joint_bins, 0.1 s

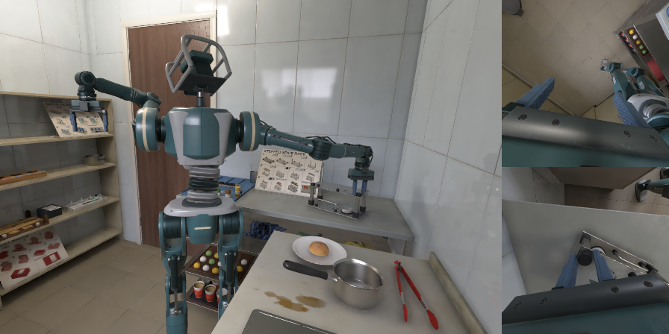R joints 107 128 -103 60 81 -85 127, -18 -768 142, -1 0 -100, 24 97 0, 30. L joints 110 0 58 122 55 104 48, 154 472 425, 0 0 -100, 0 -100 0, 110. Torso joints 479. Base. Camera -1057 14 519, 95 -21 -22, -21 -98 3

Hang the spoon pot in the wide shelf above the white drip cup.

126 126 127 126 130 128 93 70 128 128 128 128 128 128 128 255 128 128 128 128
